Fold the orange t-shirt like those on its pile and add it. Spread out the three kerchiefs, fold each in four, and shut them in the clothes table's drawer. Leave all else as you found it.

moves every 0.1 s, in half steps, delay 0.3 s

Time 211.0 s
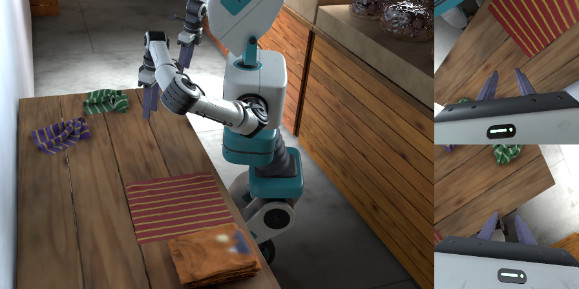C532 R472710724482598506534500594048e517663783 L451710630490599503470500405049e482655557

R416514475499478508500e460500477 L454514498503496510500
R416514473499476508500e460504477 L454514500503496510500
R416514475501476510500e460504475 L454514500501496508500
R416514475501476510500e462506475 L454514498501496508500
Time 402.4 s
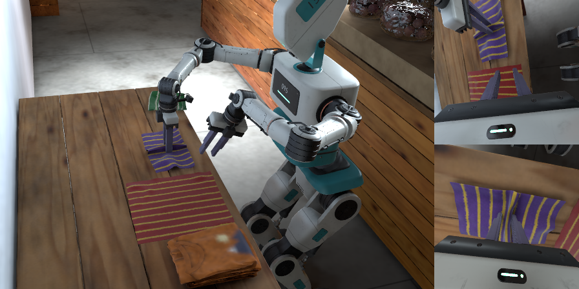C532 R467764658499600500532500405026e497687726 L504739618459589519589535529036e568677540

hold
hold
hold
R500510502502500498493
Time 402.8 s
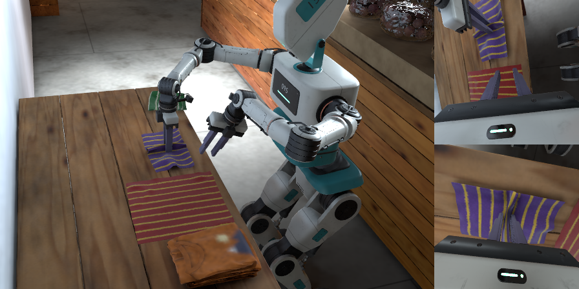C532 R467764658499600500532500405020e498687727 L504739618459589519589535529036e568677540

hold
hold
hold
R500510502500500500495
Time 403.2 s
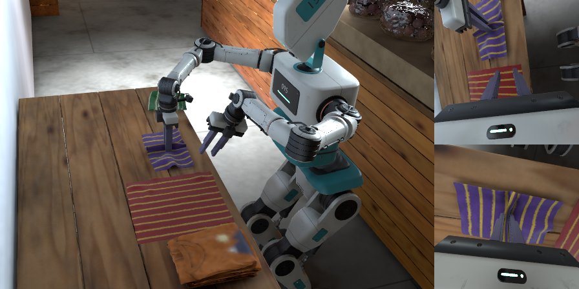C532 R467764659500600500531500405013e497687726 L504739618459589519589535529036e568677540

hold
hold
hold
R500510502502500500495
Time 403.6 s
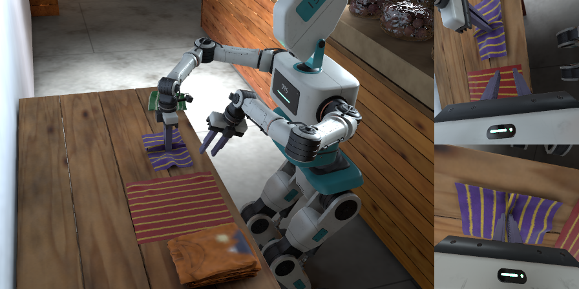C532 R467764658500600500531500405008e497687727 L504739618459589519589535529036e568677540

hold
hold
hold
hold
hold
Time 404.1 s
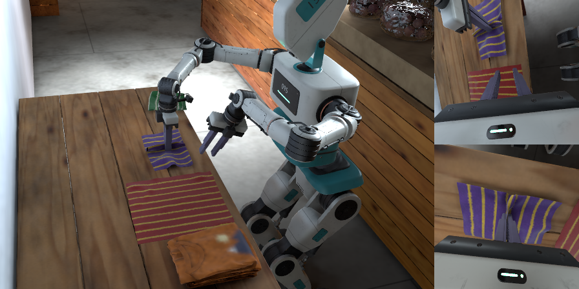C532 R467764658499600500531501405003e497687726 L504739618459589519589535529036e568677540

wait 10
R502488502
R502466502
R500452500498500500500
R500454500
R500456500500500498500
R500454500
R500450500500498500500
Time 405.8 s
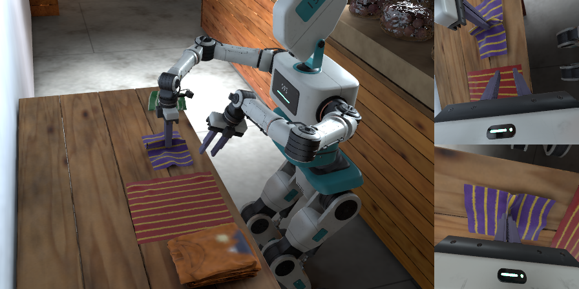C532 R467758659499600500531500405003e498685727 L504739618459589519589535529036e568677540

R502448502500496500500
R504442504500494500500
R506438506500492500500
R509440507500490500500
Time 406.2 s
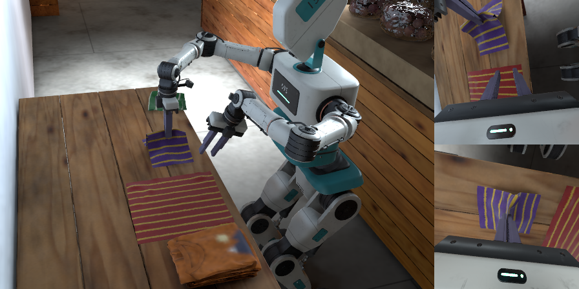C532 R467746659500600500532500405003e499679727 L504739618459589519589535529036e568677540

R511446509500490500500
R513462511502486498500
R515478513502480498500
R517488517500474500500
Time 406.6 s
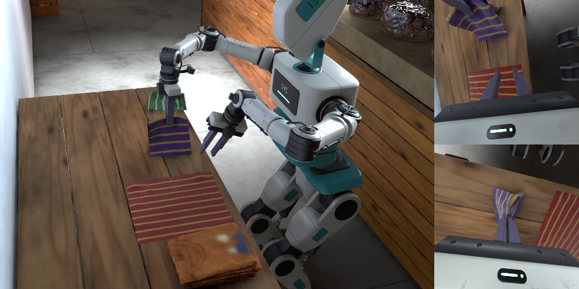C532 R468734660500600500537500407003e500675728 L504739618459589519589535529036e568677540

R522492520500470500500
R528494526500468500500
R530494530500466498500
R533494534500466498500
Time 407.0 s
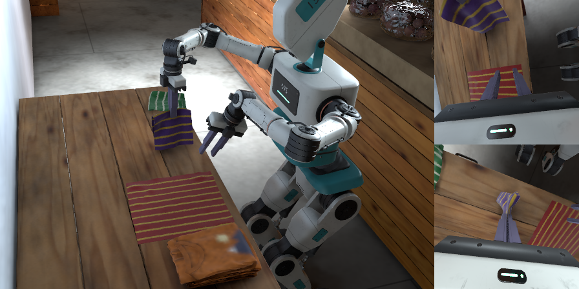C532 R472728663500600500553500415003e501673733 L504739618459589519589535529036e568677540

R535494533500466498500e515496541
R537496535500468500500
R539498535500468500500
R539498535500466498500
